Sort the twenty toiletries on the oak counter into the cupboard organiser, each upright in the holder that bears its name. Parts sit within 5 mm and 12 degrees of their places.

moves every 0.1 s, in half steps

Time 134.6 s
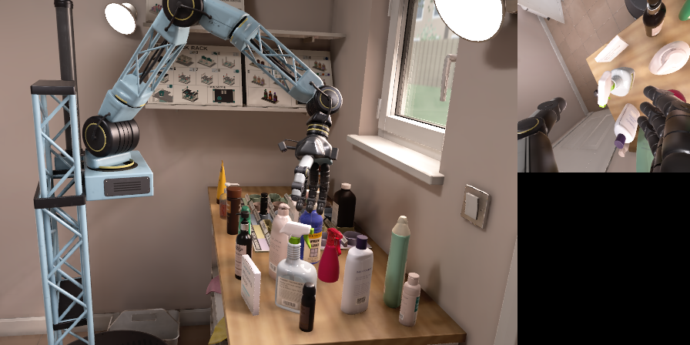C514 R529588518481588457535547581130t500422676i530576678m500576678r470576678e446463563

hold
hold
hold
R494520489t500503500i500497500m500496500r500496500
R490544477500502500500t500507500i500494500m500493500r500493500
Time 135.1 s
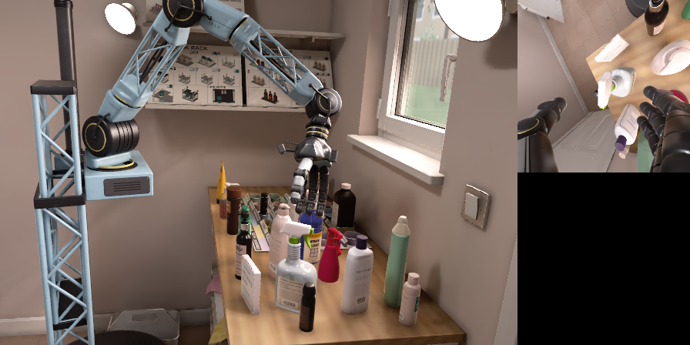C514 R528591516481588457535547581127t500423676i530575678m500574678r470574678e447464562

R486560468t500510500i500491500m500490500r500490500
R488562468t500510500i500489500m500489500r500489500
R488548476t500508500i500489500m500489500r500489500
R491532485t500506500i500489500m500489500r500489500
R497516492t500506500i500489500m500488500r500489500
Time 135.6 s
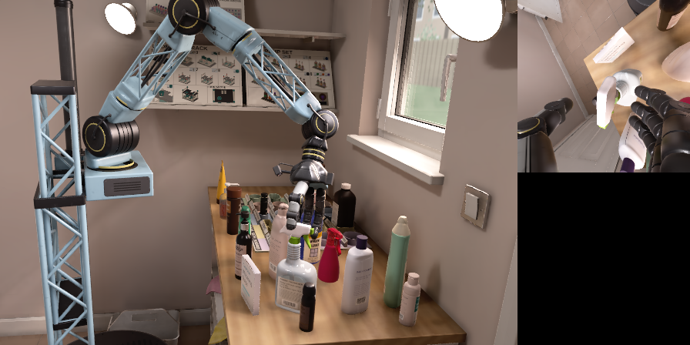C514 R526603510480588457535547581100t500434676i530559678m500557678r470558678e451469558

Rt500507500i500488500m500488500r500488500
Rt500508500i500488500m500488500r500488500
Rt500509500i500488500m500488500r500488500
Rt500510500i500488500m500489500r500488500
Rt500510500i500495500m500495500r500495500
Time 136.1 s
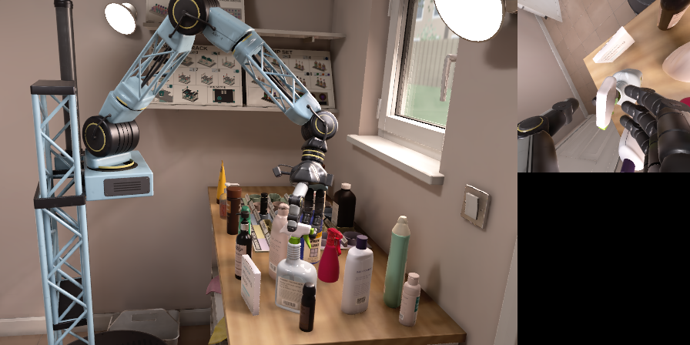C514 R526604510480588457535547581071t500446676i530542678m500540678r470540678e452469558

Rt500510500i500495500m500496500r500495500
Rt500511500i500496500
Rt500502500i500499500m500500501r500499500
Rt500503500i500497500m500497500r500497500
Ri500499500m500499500r500499500
Rt500505500
Rt500505500
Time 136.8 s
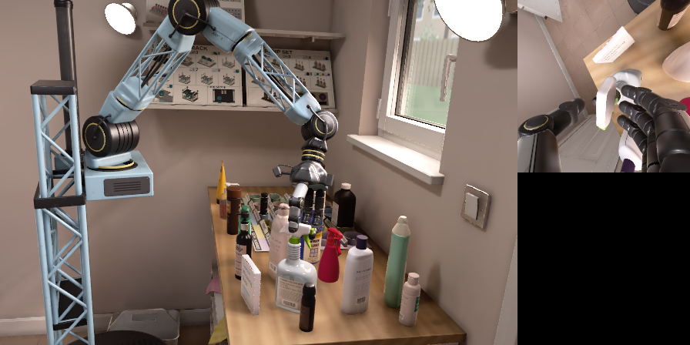C514 R526604510480588457535547581058t500456676i530538678m500537678r470537678e452469558

Rt500505500i500497500m500498500r500498500
Rt500505500i500495500m500495500r500495500
Rt500505500i500495500
Rt500505500i500495500m500495500r500495500
Rt500505500i500495500m500495500r500495500
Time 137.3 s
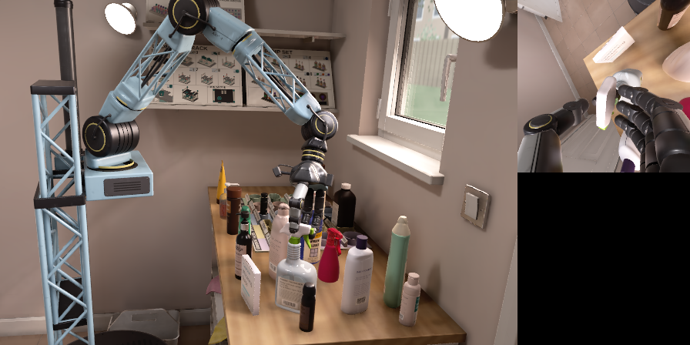C514 R526604510480588457535547581046t500463676i530532678m500532678r470531678e452469558

Rt500505500i500495500m500495500r500495500
Rt500505500i500495500m500495500r500495500
Rt500505500i500495500m500501500r500495500
Rt500505500i500495500r500495500
Rt500505500i500495500m500502500r500495500
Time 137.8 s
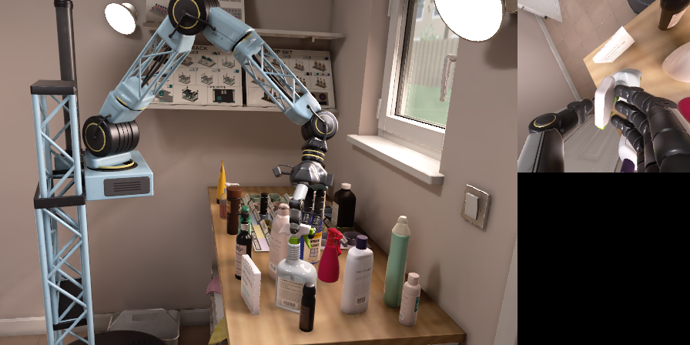C514 R526604510480588457535547581038t500470676i530526678m500530678r470524678e452469558

Rt500505500i500500499r500495500
Rt500505500i500501500r500495500
Rt500505500r500495500
Rt500505500r500495500
Rt500505500r500501500
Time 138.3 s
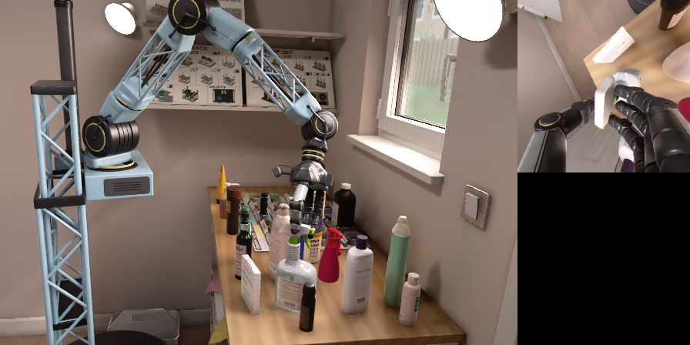C514 R526604510480588457535547581031t500476676i530526678m500531678r470518678e452469558

Rt500505500r500501500
Rt500504498i500496499m500497499r500496499
Rt500511495i500491497m500492498r500490497
Rt500518492i500487496m500488497r500486495
Rt500519492i500487496r500486495
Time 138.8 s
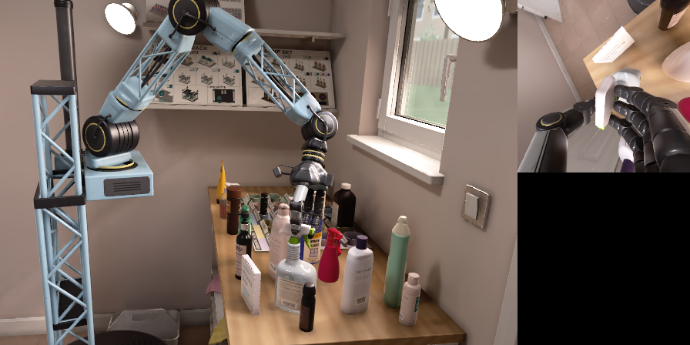C514 R526604510480588457535547581024t500479675i530525678m500527677r470518678e452469558

Rt500519492i500487496m500491498
hold
R500490500
R500464500500498500500
R498434502500494500500
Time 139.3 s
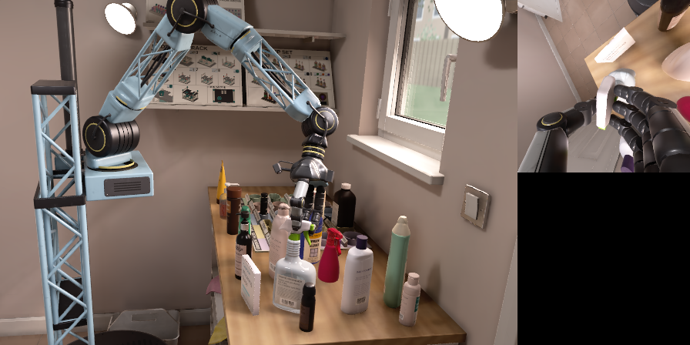C514 R526599510481588457534547581021t500481674i530525678m500525677r470518678e450468558

R499400504500488500500i500487496r500485494
R501382508500482500500e440454518
R504376510498478500500e437454521
R505376515498478500500e440456527
R508378523500476502500
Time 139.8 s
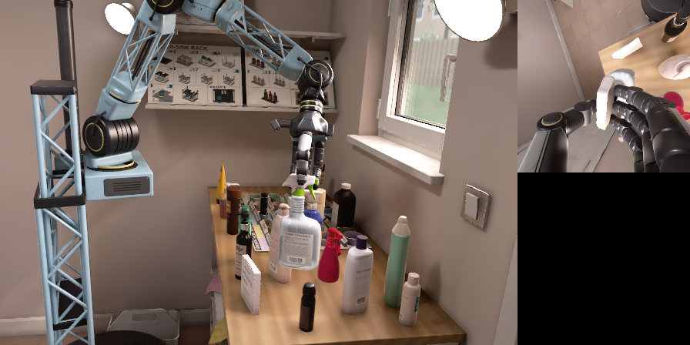C514 R527568512490588454519547586021t500481674i530524678m500525677r470518678e434456564

R509380531500474502500
R513386540500474500500
R517392550498472500500
R522404567498470500500
R524420581500470500500
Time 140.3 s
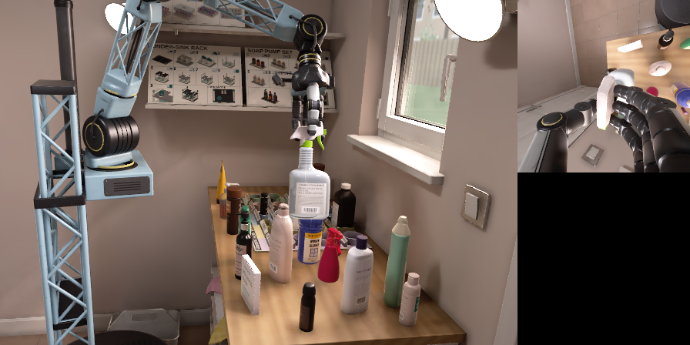C514 R532540526502588453495547588021t500481674i530524678m500525678r470518678e421447573

R525440597500470500500
R525456607500468500500
R524472616500468500500t500516494m500492497r500484494
R524482618500468500500
R522490618500466500500e491496518
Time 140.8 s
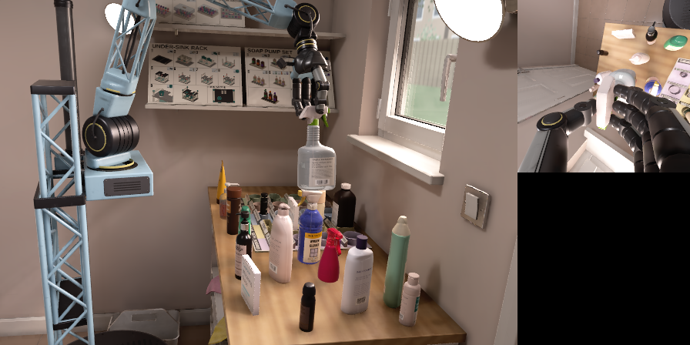C514 R539531556516588456469547583021t500481675i530524678m500525677r470518678e415444582

R522496618500464500500
R520502616500464500500
R520506618500466500500
R520510618502466500500
R520512618502464500500
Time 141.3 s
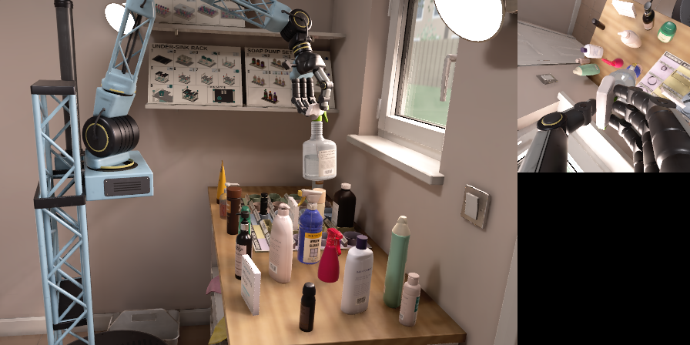C514 R545533588529588463444547568021t500481675i530524678m500525677r470518678e415444586

R520512616500464500500
R522512616500464500500
R524514616502464500500e529510503
R526518615502466500500
R528520613502466498500
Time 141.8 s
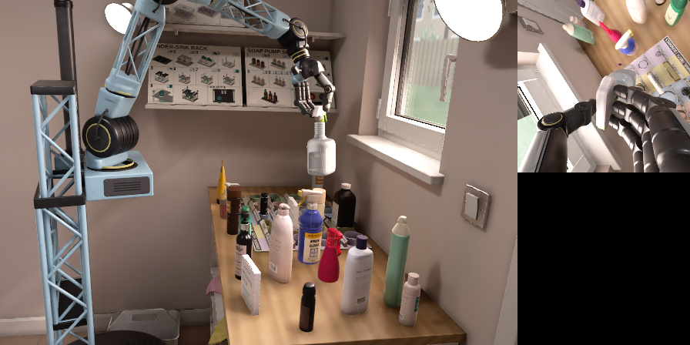C514 R552538620539589475424546546021t500481675i530524678m500525677r470518678e423446589

R530522615502466498500
R534522612500466498500
R537526607500468500500
R543532606502468500500
R548538601502468498500
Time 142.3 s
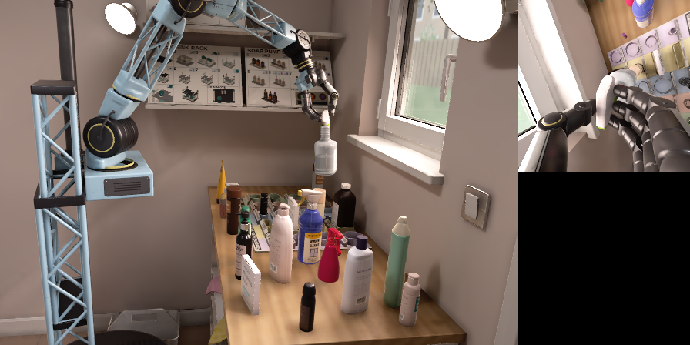C514 R562546650544589488414546521021t500481675i530524678m500525677r470518678e438453593

R554546592502470498500e579548513
R559556581502472498500
R558572567502474498500
R550584556502474498500
R538596542502476498500
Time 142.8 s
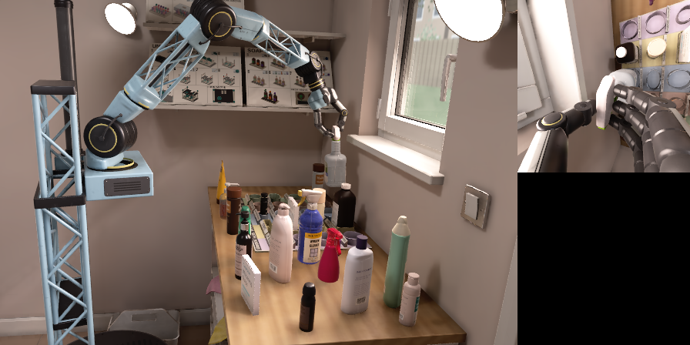C514 R576565670546589500411546499021t500481675i530524678m500525677r470518678e460468597

R527602528502478498500
R517600513502480498500
R509592507502484498500e537538492
R502570502500490498500
R500544498500494500500
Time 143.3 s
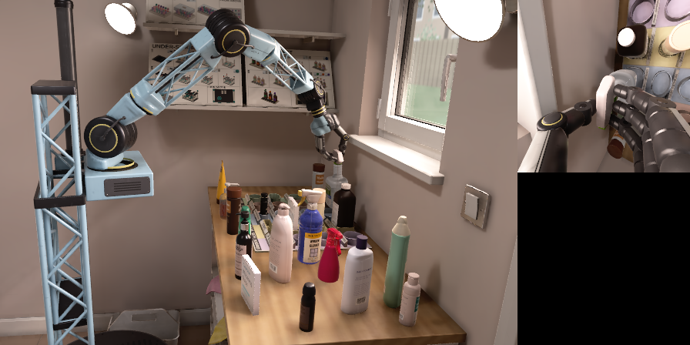C514 R580589674546589506412546487021t500481675i530524678m500525677r470518678e471479597

R498520498
Rt500516494m500491497r500483493
R500498498
hold
hold
